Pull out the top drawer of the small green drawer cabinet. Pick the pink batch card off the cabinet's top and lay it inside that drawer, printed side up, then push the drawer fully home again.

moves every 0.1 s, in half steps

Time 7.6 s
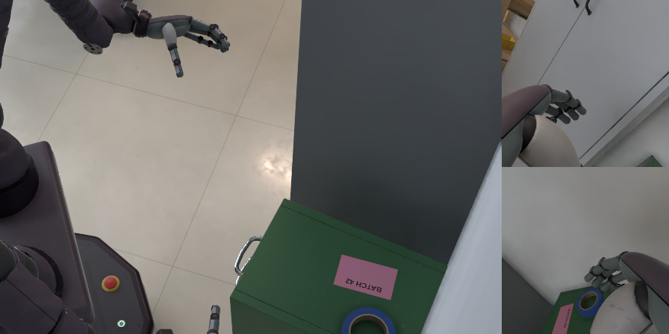C556 R492851402543538582588503453114t515476637i521609641m504609641r487610636l472611618e399759387 L467862571561531427424499435114t515524637i521391641m504391641r487390636l472389618e374770564

R498498500 L498498500t500499500i500501500m500501500r500501500l500501500
L499504490502502498500t500489502i500512500m500512500r500512500l501510503
L501514478506506494500t500488502l500512502
L505530454513512489500t500484501i500511500m500512500r500512500l500514501
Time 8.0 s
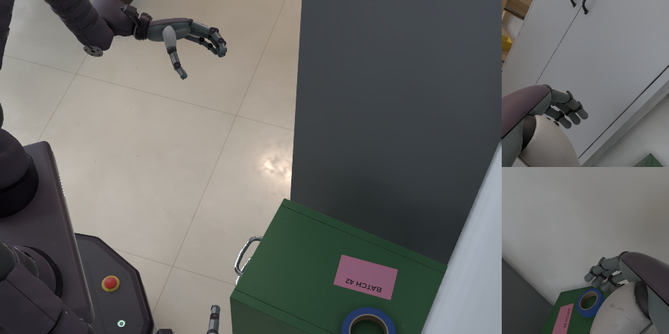C556 R492851402543538582588503453114t515476637i521609641m504609641r487610636l472611618e399759387 L467863569561531427423501436099t515515639i521401641m504401641r487400636l473399621e375771565

L509546431519518483500t500487500i500512500m500512500r500512500l500511500
L512556413523522478500t500488500i500512500m500512500r500512500l500512500
L512562405524524476500t500488500i500512500m500512500r500512500l500512500
L511564401526526476500t500489500i500512500m500512500r500512500l500511500
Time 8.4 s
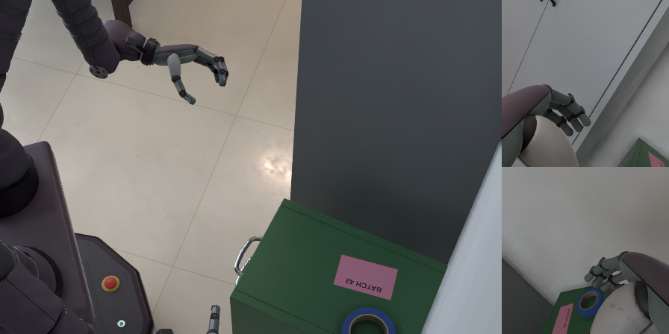C556 R492851402543538582588503453114t515476637i521609641m504609641r487610636l472611618e399759387 L469873556555534424417518447068t515498640i521415641m504415641r488415636l472415621e384777568

L511566399528526476500t500490500i500512500m500512500r500512500l500512500
L511566401528526476500t500493500i500512500m500512500r500512500l500505500
L511566401526526476500i500505500m500505500r500505500l500505500
L511564401526526476500t500496500i500504500m500504500r500504500l500503500
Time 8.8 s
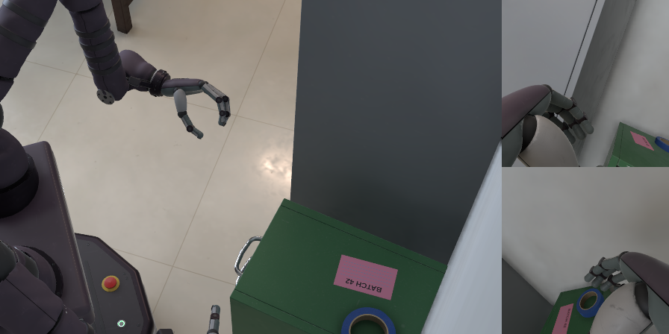C556 R492851402543538582588503453114t515476637i521609641m504609641r487610636l472611618e399759387 L471886536548540422414539468042t515487640i521430641m504430641r488429636l472426621e396787570

L513564399526526476500t500502500i500503499e575562487
L513564399526526476500t501492499i500509498m500506499
L511566399526526476500t500499500i500501500m500501500
L511566399526526476500t500488498i500504499m500502499
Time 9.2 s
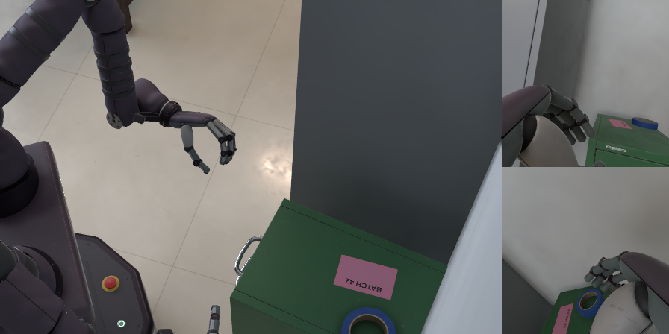C556 R492851401543538582588503453114t515476637i521609641m504609641r487610636l472611618e399759387 L473898518542547422417555489034t516483639i521435640m504433640r488431636l473428621e409798567

L511566399528526476500t499502500i500496501m500498500
L511564399528524476500
L511564399528524476500
L511562401526524476500e559554446
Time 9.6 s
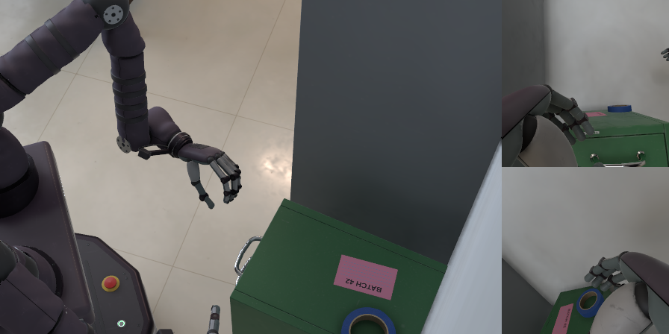C556 R492851401543538582588503453114t515476637i521609641m504609641r487610636l472611618e399759387 L476910501537554425426567512037t515484639i521432640m504432640r488431636l473428621e420809562

L512560405526524476500
L508552417523522480500
L506540437517516485500
L501524462509510491500
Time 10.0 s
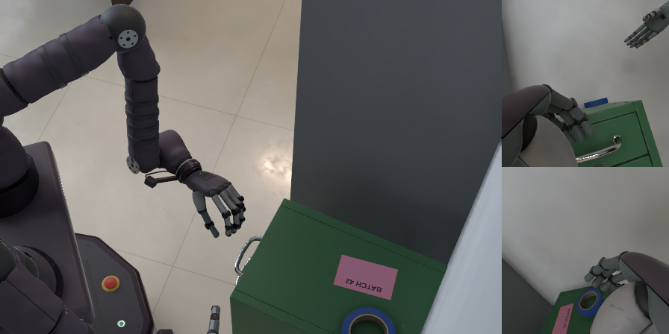C556 R492851401543538582588503453114t515476637i521609641m504609641r487610636l472611618e399759387 L477919487535560428437572529037t515484639i521432640m504432640r488431636l472428621e428817553

L501510482
hold
hold
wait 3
L498496502
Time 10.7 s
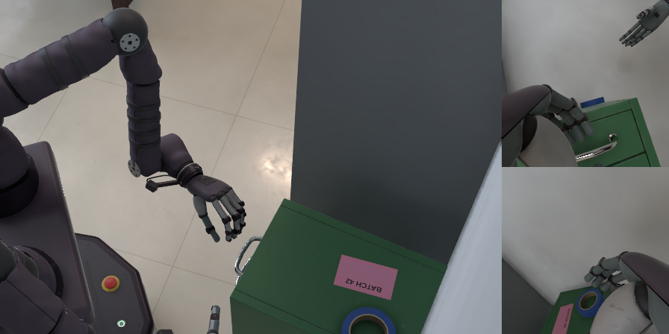C556 R492851401543538582588503453114t515476637i521609641m504609641r487610636l472611618e399759387 L478920486534560428438572530037t515484639i521432640m504432640r488431636l473428621e429818551

hold
hold
hold
L510504495t500495500i500505500m500504500r500505500l500505500
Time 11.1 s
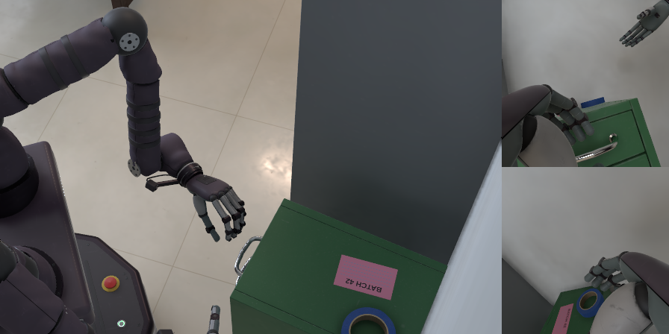C556 R492851401543538582588503453114t515476637i521609641m504609641r487610636l472611618e399759387 L478920486534560428438572530037t515484639i521432640m504432640r488431636l472428621e429818552

L523510488
L535516478i500505500m500504500r500505500l500505500
L538520473502500498500i500501500m500500501l500503500
L534522472t501489498i500505498m500502499
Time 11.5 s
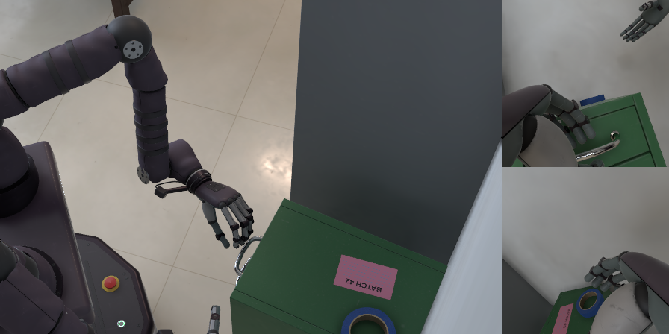C556 R492851401543538582588503453114t515476637i521609641m504609641r487610636l472611618e399759387 L484923482534560428438572531027t515479639i521438640m504436641r488437636l473434621e431821549

L526520474t501497500i500502500m500501500
L516520475t501490498i500507498m500504499
L511516479t500505501i500498501m500501501
L507510485
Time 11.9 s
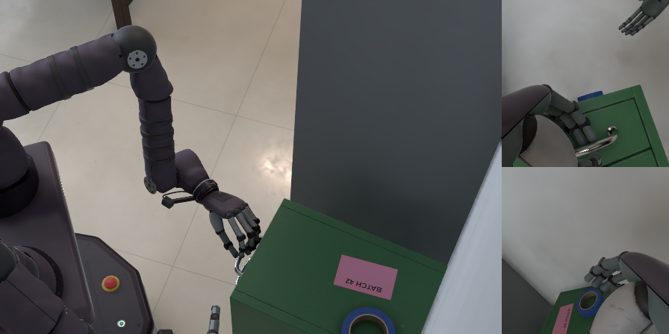C556 R492851401543538582588503453114t515476637i521609641m504609641r487610636l472611618e399759387 L487927478534561428438572531016t516472638i521442639m504439640r488437636l473435621e433826546

L504504494
hold
Lt500496500i500504500m500505499r500505500l500505500
Lm500505500
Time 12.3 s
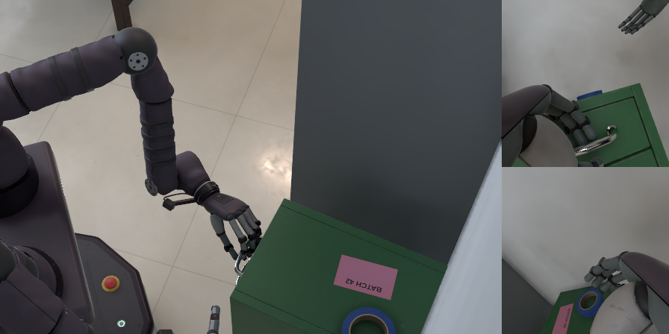C556 R492851401543538582588503453114t515476637i521609641m504609641r487610636l472611618e399759387 L487927477535561428438572531020t515476639i521441640m504441640r487440636l472438621e433826546

Li500505500m500505500r500505500l500505500
Lt500497500i500505500m500505500r500505500l500505500
Lt500497500i500505500m500505500r500505500l500506500
Lt500497500i500499500m500505500r500505500l500500499
